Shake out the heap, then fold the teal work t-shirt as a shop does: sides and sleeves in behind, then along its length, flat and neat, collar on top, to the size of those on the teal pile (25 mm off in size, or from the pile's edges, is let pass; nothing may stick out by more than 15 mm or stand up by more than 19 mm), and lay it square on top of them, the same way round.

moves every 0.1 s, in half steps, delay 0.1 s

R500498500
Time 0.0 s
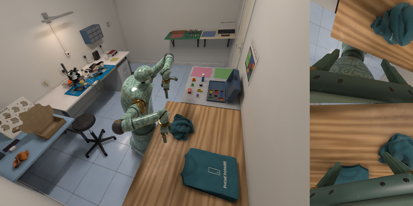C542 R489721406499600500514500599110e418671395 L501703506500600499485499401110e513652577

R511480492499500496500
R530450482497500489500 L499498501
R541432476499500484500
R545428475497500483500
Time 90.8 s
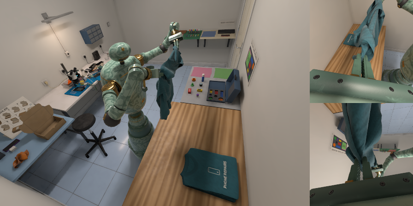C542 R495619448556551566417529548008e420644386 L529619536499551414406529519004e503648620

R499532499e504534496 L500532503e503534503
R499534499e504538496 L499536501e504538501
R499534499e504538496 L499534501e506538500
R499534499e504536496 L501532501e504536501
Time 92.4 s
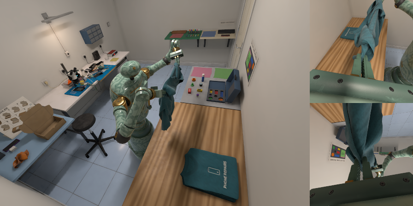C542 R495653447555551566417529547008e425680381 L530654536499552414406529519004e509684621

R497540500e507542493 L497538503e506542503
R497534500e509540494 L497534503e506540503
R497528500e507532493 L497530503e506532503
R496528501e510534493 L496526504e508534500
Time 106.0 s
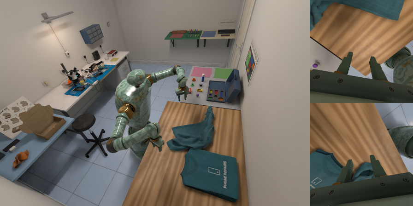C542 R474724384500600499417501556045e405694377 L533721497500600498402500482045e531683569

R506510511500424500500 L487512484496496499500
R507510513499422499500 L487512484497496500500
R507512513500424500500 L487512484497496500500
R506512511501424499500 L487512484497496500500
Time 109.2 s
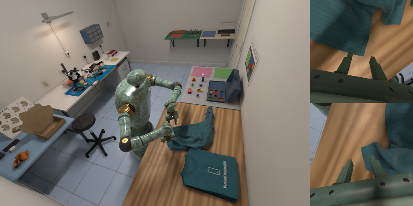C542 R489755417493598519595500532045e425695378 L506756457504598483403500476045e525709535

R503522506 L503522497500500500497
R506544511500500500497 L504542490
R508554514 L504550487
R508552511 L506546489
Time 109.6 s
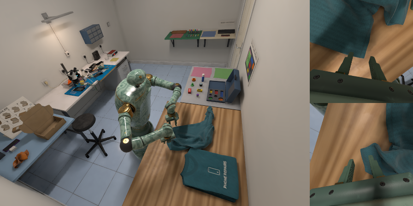C542 R490762418493598520595500532038e428699378 L507762455504598483403500476042e524714534

R506536509 L503534494
R500520503 L500520500
R499514501 L499514501
R499512501 L499512501
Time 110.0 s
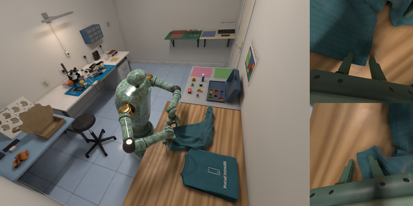C542 R491769419493598520595500532038e429701379 L507769454504598483403500476042e523718534

R500508500 L500508500
R500502500
hold
hold
hold
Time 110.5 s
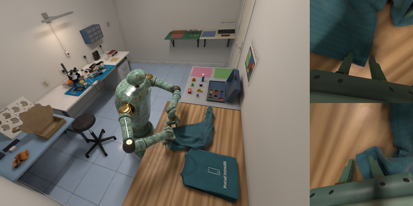C542 R491770420494598520595500532037e429701379 L507769454505598483403501476042e523718534

R500502500501500501495 L500506500501500501494
hold
L500506500499500501494
hold
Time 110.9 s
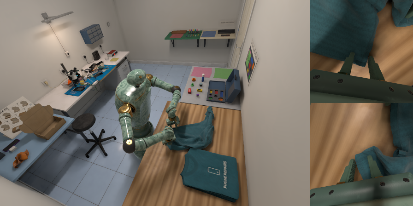C542 R491770420494598520595500532032e429702379 L507769454505598483403501476035e523718533

hold
L497506500
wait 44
R499502499499500501494 L497506500500500503494
hold
R499502501
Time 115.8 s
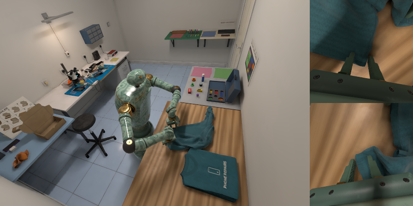C542 R491770420493598520595500532027e429701379 L507769454505598483403501476030e523718534

L497506500500500503497
hold
hold
R497502500500500500494 L497504500500500500494
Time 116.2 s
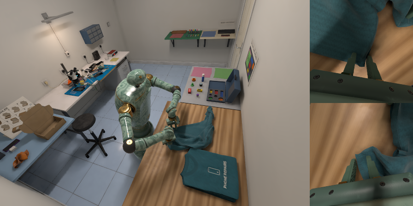C542 R491770420493598520595500532027e430701379 L507769454505598483403500476027e523718534

hold
hold
hold
R500502500501500501494 L497504500500498503494
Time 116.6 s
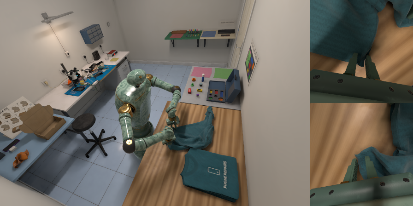C542 R491770420494598520595500532021e429702379 L507769454505598483403501476022e523718533

hold
L497504500500500503497
hold
R497502500499500501495 L499504501500500500496
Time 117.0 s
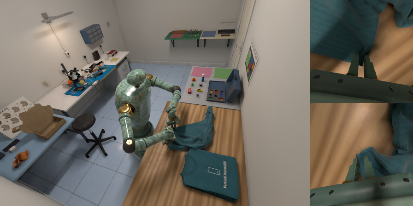C542 R491770420494598520595500532015e429702379 L507769454504598483403500476013e523718533

hold
R499502501500500500497 L499504501500500500497
hold
R497502500500500500497 L497504500500500503497
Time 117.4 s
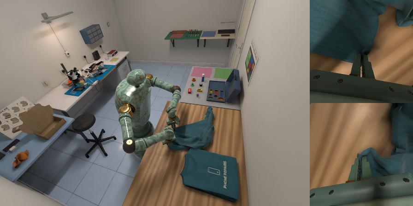C542 R491770420494598520595500532006e429702379 L507769454505598483403501476006e523718534

hold
R500502500
hold
L500504500
R499502501500500500504 L500504500500500500504
hold
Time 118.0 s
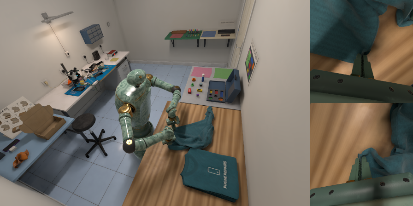C542 R491770420494598520595500532004e429702379 L507769454504598483403500476003e523718534

hold
hold
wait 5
R500464500 L500468506
R499432499501502501500 L501438510
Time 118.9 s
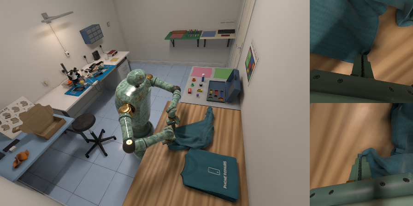C542 R491767420494598520595499532004e429700379 L507767454504598483403500476003e523717534

R501442496499514501500 L501446513
R503470492496528501500 L500470511
R504482487496534501500 L501480510
R506482486496534501500 L503482511
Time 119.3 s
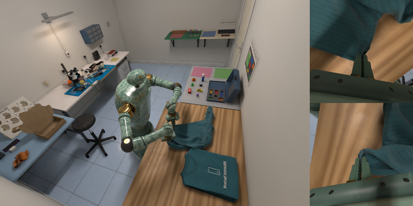C542 R492758418496598519599501515004e427698378 L508758457504598483403500476003e525710536

R504482487496534501500 L500482511
R506482489496534501500 L500482511
R504484487496534501500e494488500 L500484511e504494507
R504484487496532501500 L500484511e503496508
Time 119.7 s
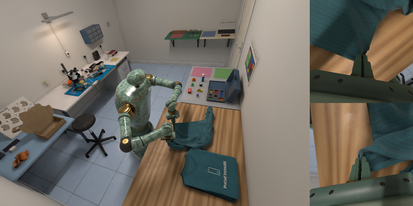C542 R493755415500599516599502488004e425696378 L508755459504598483403500476003e527708538

R504482487496532501500 L500482511
R504482487496534501500 L500482511
R504484487494534500500 L500484511
R506482486494534500500 L500482511
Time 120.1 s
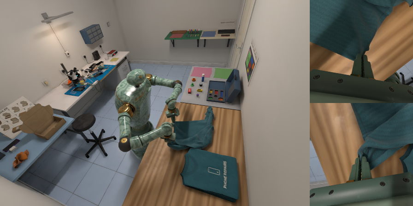C542 R494751412503599513593501463004e424694378 L508751461504598483403500476003e527706540

R504482487496534501500 L500482511
R504482487496532501500 L500482511
R504482487496532501500 L500482511
R503484489496532501500 L500484511
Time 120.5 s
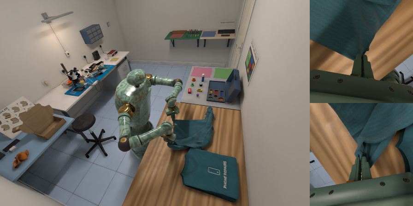C542 R496747409505599509581501441004e424693378 L509747464504598482403500476003e528703542

R501490493497520500500 L500490508
L500496503
hold
hold
hold
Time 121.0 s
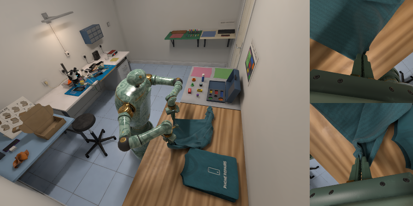C542 R496746408506600507575500434004e424693378 L509746465504598483403500476003e529702542

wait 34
R511470514503494494500 L517470520497508497500
R523440526506488489500 L537440540493518496500
R525430531507486487500 L544430550490522496500
R525432531509488486500 L544434547490522496500e512488561
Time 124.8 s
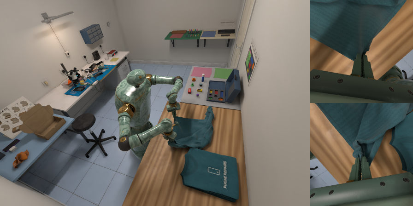C542 R499738411511599510579498439004e426690379 L514738470505598478401501485003e531698552

R525434528509488486500 L542432543492522494500e510490558
R525432528509486486500 L542432543492522494500
R524432530509486486500 L542432545490522493500
R525430531509486486500 L542432545490520493500
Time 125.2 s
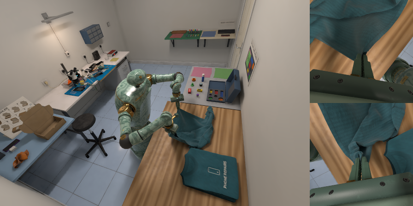C542 R505723417520596518584493447004e429686380 L524723480504595470400505502003e533695565

R525432531509486486500 L542432545492520494500
R522432528509488486500 L541430544492520494500
R520424523510492484500 L534424537486516494500
R515414521510496484500 L525414531483510494500e496484530
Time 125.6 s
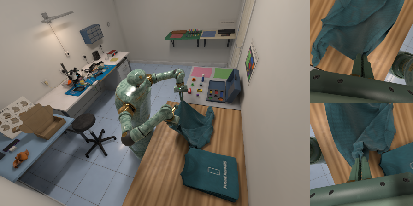C542 R510708424527593526588487454004e433682382 L533707490503593462402510516003e532691575

R514408520511496483500 L522410528483506494500
R515410518513496485500 L522412528482506493500
R514410517513498485500 L522410528480506494500
R514410520513498485500 L522410528480506494500
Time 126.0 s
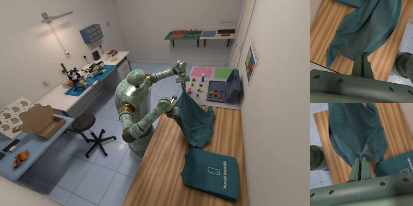C542 R514688428537586535587481455004e436677384 L538688497505586449404518520003e531686581

R514410520511496483500e513468516 L522408528480506494500
R514410520511496483500e511466517 L522408528480506494500
R514410517513498485500 L522408528480506494500
R514408517513498485500 L522408528480504494500
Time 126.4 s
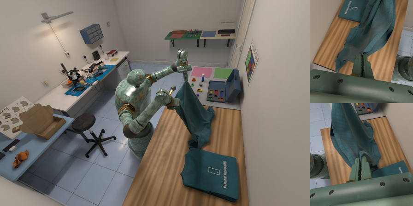C542 R517668432545578544586475455004e439670388 L543667503505577437405524522003e529680583

R514408517511496483500 L522408528480504494500
R513414518511496483500 L518414527483506494500
R506450511 L508448517490504496500
R501482504504500496500 L503482506
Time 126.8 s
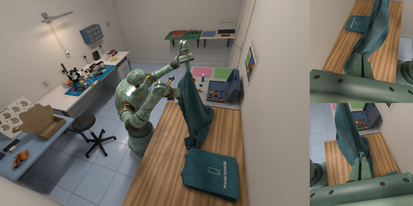C542 R520649436552568551584469455004e443664393 L548649509505568427407531522003e527673583

Le503504494
hold
hold
L497498500
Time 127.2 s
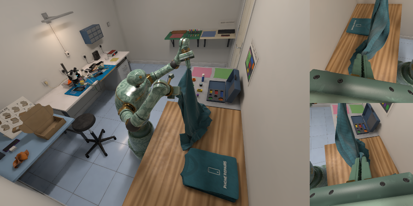C542 R521649436553567552584469455004e443664392 L548648509505568427408531522003e527673582

L497498500
hold
hold
hold
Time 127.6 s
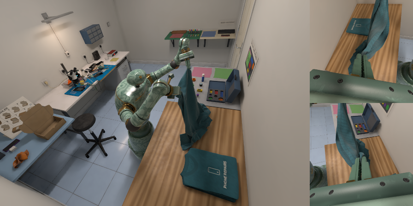C542 R521649436553567552584469455004e443664392 L548648509505568427408531522003e527673582

hold
hold
hold
hold
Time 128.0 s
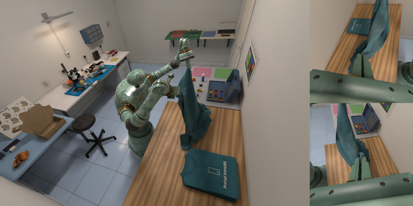C542 R521649436553567552584469455004e443664392 L548648509505568427408531522003e527673582

hold
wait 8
R497498500501502501500
R496496496514520514500 L499496504
R496494493528538528500 L501494507499500499500
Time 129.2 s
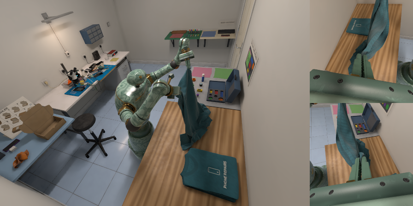C542 R520648436553567552582475448004e443664392 L548648509505568427408531522003e527673582

R494492491535544536500 L503492508
R494492494535544536500 L500494508
R494492494535546536500 L500494508
R493492493535546536500 L500492508
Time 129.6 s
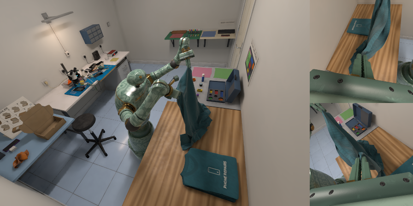C542 R520647434553567552560513421004e442663393 L549647511506567426408532522003e527673583

R494492491535546536500 L500492508
R494492491534546534500 L501494507
R494492494534544534500 L503494508499500501500
R494492494535546536500 L501492510
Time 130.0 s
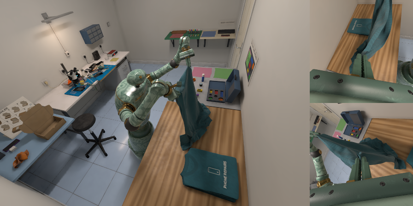C542 R519646432553567551523547415004e441663393 L550646513505567426408531522003e526672584

R496494493537546537500 L500492508
R496494493537544537500 L501494507
R496492493535546536500 L501494507
R494492494535546536500 L501492507
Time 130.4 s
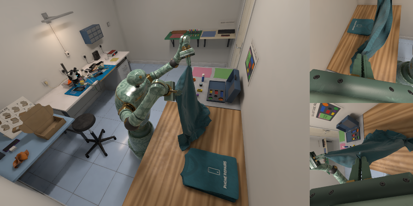C542 R518644431553568551478569431004e441662393 L550645514505567426407531522003e526671584

R494492494535546536500 L500492508
R496492493535546536500 L500492508
R496494493535546536500 L501492510
R496494493537544534500 L501494510
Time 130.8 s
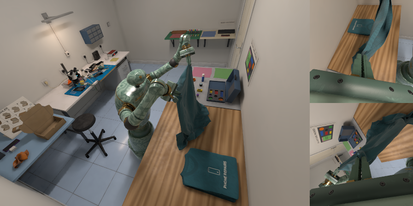C542 R517643429553568551440572466004e441661393 L551643516505567426407531522003e525669584

R496494493537544534500 L503494508
R496494493535546536500 L503492508
R494492494535546536500 L501492510
R494492494535544536500 L501492510
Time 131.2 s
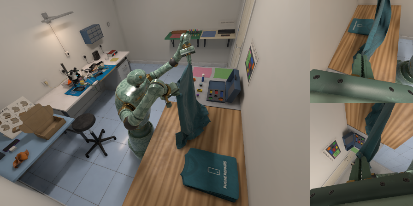C542 R517642427553567551418557510004e440661393 L552642518505567426407531522003e525668585

R494492494537544537500 L501494510
R497494494534542534500 L501494507
R497496497520526520500 L500496506
R497498500507510507500
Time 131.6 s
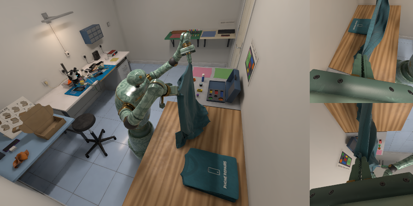C542 R516641426553568551416532544004e441660394 L552641519505567426407531522003e524667585

R497498500
hold
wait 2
R499496501 L499496501
R496490501e493490501 L496488501e496490501
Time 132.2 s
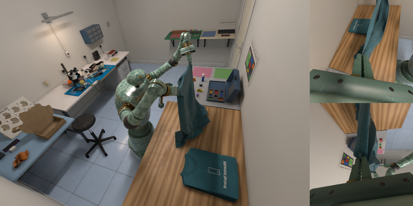C542 R516641426553568551416531545004e441660394 L552641519505567426407531522003e524667585

R494478503e492478503 L494478503500500497500e490476507
R492466503e493470507 L492468503e486466508
R493460501500500497500e493460510 L494460503e484456504
R497454500e494454514 L499452501e482448499
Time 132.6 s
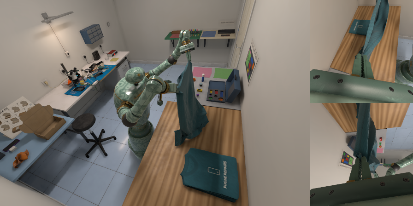C542 R515634427554567551417532545004e439653396 L551634520506567426408532522003e521660586

R500444500e498444521 L499444501e479440493
R499450501e496448518 L497450503e483448494
R497458503e496456513 L497458500e486456497
R499460499e496458513 L500460500e487458499
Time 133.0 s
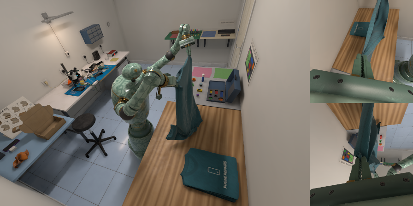C542 R515623427554567551417532545004e438642399 L551623520506567426408532522003e517648585

R499458499e497454514 L500458500e487456496
R499460501e496456513 L499460501e489458497
R499460501e496456513 L499458501e487458496
R500460500e497458511 L500460500e489458497
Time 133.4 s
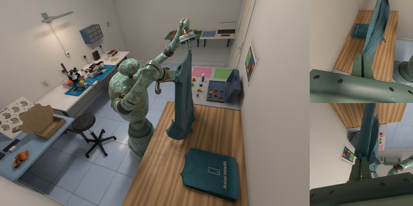C542 R515614427554567551417533545004e437632402 L551614520506567426408532522003e514638584

R500460500e497456511 L500460500e489456497
R499460499e496454513 L499458501e489456494
R499462499e497456511 L499460501e489458494
R500460500e499458513 L500460500e490458496
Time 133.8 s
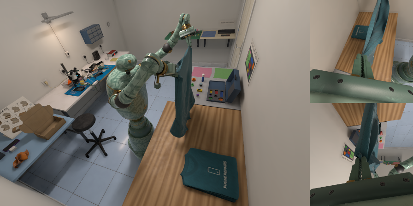C542 R515606426554567551417532545004e436622405 L551606520506567426408532522003e511628582

R500458500e500454514 L500458500e490456493
R500460500e499456513 L500460500e490456493
R500462500e499458513 L500462500e490458493
R500462500e501458513 L501462501e492460494
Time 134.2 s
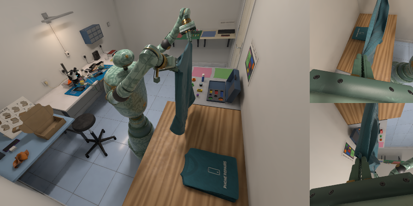C542 R516597426554567551417532545004e436612408 L551597520506567426408532522003e509618581

R500460500501500501500e501456513 L501460501e492458494
R500464500e499458507 L500462500e493460496
R500470500e494464500 L500470500e497468500
R500478500e496474499 L500478500e499478501
